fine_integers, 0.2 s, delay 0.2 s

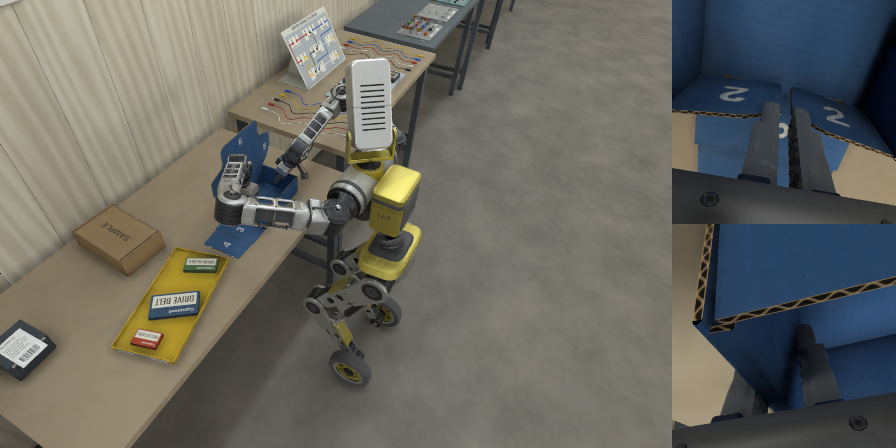R 454 -72 40, 47 5 -88, -5 100 3, 20. L 443 161 75, 1 -1 -100, -100 -4 -1, 9. Base. Camera -373 1042 1199, 31 -62 -72, -88 -47 3
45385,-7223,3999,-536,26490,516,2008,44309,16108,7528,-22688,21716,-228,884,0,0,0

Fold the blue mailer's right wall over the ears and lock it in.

45568,-7446,4103,-621,26527,204,1071,44355,16361,6220,-22710,21740,-25,1133,-7,8,2
